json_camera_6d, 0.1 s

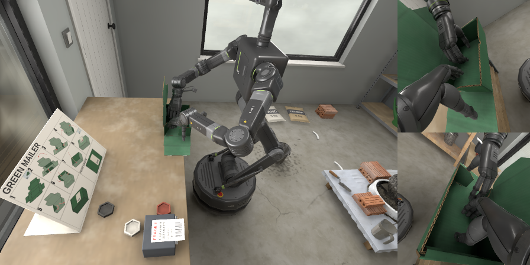R -135 -88 1311, -10 75 66, -10 65 -76, 52, tips 15 14 124, 21 80 125, 4 80 125, -12 81 121, -27 83 109. L -113 1 1195, -14 76 64, 50 61 -61, 96, tips 15 12 123, 21 -106 124, 4 -106 126, -13 -107 122, -28 -103 103. Base. Camera 1624, 9 -75 -66
{"right": {"position": [-0.135, -0.088, 1.311], "rotation": [0.990, 0.138, -0.014, -0.101, 0.648, -0.755], "gripper": 0.052, "thumb": [0.015, 0.014, 0.124], "index": [0.021, 0.080, 0.125], "middle": [0.004, 0.080, 0.125], "ring": [-0.012, 0.081, 0.121], "little": [-0.027, 0.083, 0.109]}, "left": {"position": [-0.113, 0.001, 1.195], "rotation": [0.853, -0.232, 0.467, 0.501, 0.612, -0.612], "gripper": 0.096, "thumb": [0.015, 0.012, 0.123], "index": [0.021, -0.106, 0.124], "middle": [0.004, -0.106, 0.126], "ring": [-0.013, -0.107, 0.122], "little": [-0.028, -0.103, 0.103]}, "base": [0.000, 0.000, 0.000]}

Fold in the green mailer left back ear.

{"right": {"position": [-0.135, -0.082, 1.318], "rotation": [0.991, 0.132, -0.016, -0.098, 0.642, -0.760], "gripper": 0.036, "thumb": [0.013, 0.021, 0.124], "index": [0.021, 0.080, 0.126], "middle": [0.005, 0.080, 0.126], "ring": [-0.012, 0.081, 0.121], "little": [-0.027, 0.083, 0.109]}, "left": {"position": [-0.124, -0.012, 1.208], "rotation": [0.837, -0.221, 0.501, 0.523, 0.595, -0.610], "gripper": 0.096, "thumb": [0.015, 0.012, 0.123], "index": [0.021, -0.106, 0.124], "middle": [0.004, -0.106, 0.126], "ring": [-0.013, -0.106, 0.122], "little": [-0.028, -0.105, 0.102]}, "base": [0.000, 0.000, 0.000]}
